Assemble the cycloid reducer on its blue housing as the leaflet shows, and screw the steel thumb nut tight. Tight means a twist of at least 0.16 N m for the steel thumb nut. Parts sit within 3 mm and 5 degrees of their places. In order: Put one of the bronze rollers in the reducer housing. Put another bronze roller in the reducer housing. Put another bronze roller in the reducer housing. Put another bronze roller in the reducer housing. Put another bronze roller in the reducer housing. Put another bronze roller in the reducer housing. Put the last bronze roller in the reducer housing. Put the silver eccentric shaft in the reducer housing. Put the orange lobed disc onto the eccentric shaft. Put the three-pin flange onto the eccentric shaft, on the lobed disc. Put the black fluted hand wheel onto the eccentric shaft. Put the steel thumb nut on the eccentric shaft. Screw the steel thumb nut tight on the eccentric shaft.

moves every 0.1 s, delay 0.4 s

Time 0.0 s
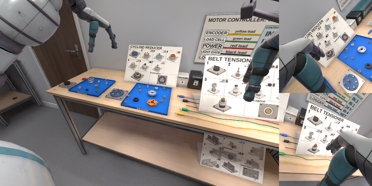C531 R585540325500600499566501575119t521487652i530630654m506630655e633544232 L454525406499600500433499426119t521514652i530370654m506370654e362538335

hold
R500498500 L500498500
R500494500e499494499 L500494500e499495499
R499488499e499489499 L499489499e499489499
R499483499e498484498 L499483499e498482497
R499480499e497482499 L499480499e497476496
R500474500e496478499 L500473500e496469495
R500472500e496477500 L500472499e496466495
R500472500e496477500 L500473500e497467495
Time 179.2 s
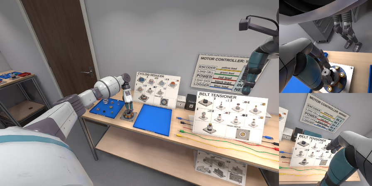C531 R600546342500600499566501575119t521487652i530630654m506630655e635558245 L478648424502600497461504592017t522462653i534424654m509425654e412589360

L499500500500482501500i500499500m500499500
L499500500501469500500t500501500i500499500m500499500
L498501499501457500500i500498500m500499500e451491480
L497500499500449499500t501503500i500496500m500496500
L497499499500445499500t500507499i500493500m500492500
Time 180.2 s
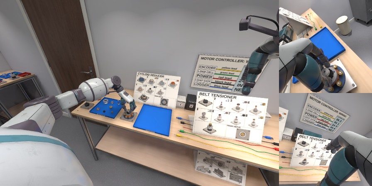C531 R600546342500600499566501575119t521487652i530630654m506630655e635558245 L478649424500600498405501530030t522468653i534418654m509418654e390584351

L500501499502470499500
L501500499501473499500
L501499499501474499500
L501500499501474499500
L500499499501474500500
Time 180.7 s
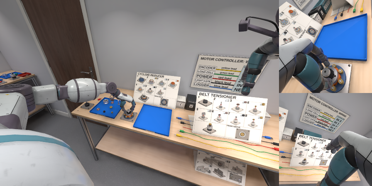C531 R600547342500600499566501575119t521487652i530630654m506630655e635558245 L478649424501600500407501462035t522470653i534415654m509414654e373564344

L500500500501473500500
L501500500501473500500
L502500500501472500500
L501499500501468500500
L501500500501459501500
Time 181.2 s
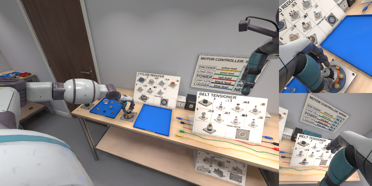C531 R600547342500600499566501575119t521487652i530630654m506630655e635558245 L478649423501600501433501425035t522469653i534415654m509414654e370556343

L501500500501451501500
L503500500501448501500
L502500501500448501500
L502500500500453502500
L502500500500461503500
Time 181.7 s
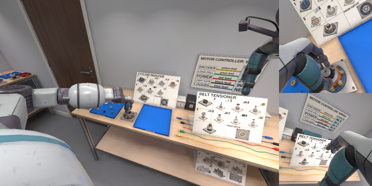C531 R600547342500600499566501575119t521487652i530630654m506630655e635558245 L478649424501600502487502401035t522469653i534415654m509414654e372565343

L502500499500476503500
L501500499500489502500
hold
hold
hold
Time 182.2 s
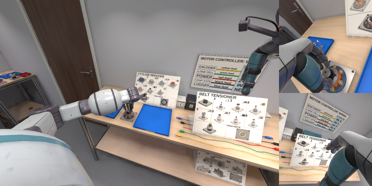C531 R600547342500600499566501575119t521487652i530630654m506630655e635558245 L478648424499600502561502420035t522469653i534415654m509414654e391594347

Lt500498500i500502500m500502500
Lt500496500i500504500m500504500
Lt500496500i500504500
Lt499496500i500505500m500504500
Lt499496500i500505500m500504500
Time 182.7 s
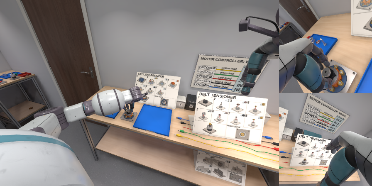C531 R600547342500600499566501575119t521487652i530630654m506630655e635558245 L479648424498600502564503423034t522469653i534415654m509414654e395598348

Li500505500m500504500
Lt500496500i499500500m500504500
Lt500496500i500499500m500504500
L500500500500505500500t500501500m500504501
L500500500500517500500t500499500i500502500m500499500
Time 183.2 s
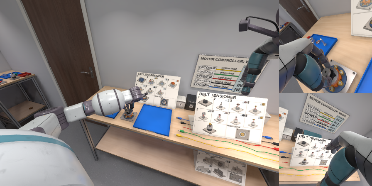C531 R600547342500600499566501575119t521487652i530630654m506630655e635558245 L479648424498600502564503423023t521463653i534421655m509420654e395598348

L499500500500530500500t501495499i499504499m500501499
L499500500500542500500t501491498i499505499m500502498
L498500500500550499500m500504498
L498499500499553499500t500491498i500504499e457427491
L498499500499553498500i500505499m500504499
